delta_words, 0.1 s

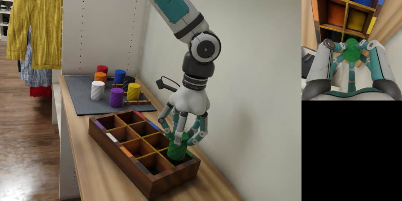R 144 374 607, 0 100 0, 100 0 -3, 44, tips 0 -31 146, 29 -9 146, 17 24 146, -17 24 146, -28 -9 146. Base. Camera 503, 7 42 91, 99 -16 0

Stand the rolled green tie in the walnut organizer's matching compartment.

R down 24 tipaway 0 close 16t500508497i490503496m493492496r506492496l509503497 B500500500
